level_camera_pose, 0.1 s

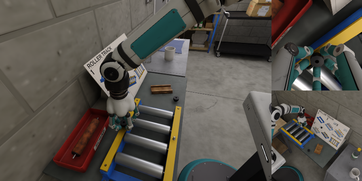R -70 445 347, 0 100 0, 93 0 -37, 34, tips 0 -25 146, 23 -7 147, 15 20 147, -15 20 147, -24 -8 146. Base. Camera 527, -3 63 77, 100 5 0
R483611337500600500593500463034t500500500i500500500m500500500r500500500l500500500 B500500500

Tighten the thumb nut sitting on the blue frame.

R482611337500600500591500459025t500503500i495502500m497497500r502497500l504501500
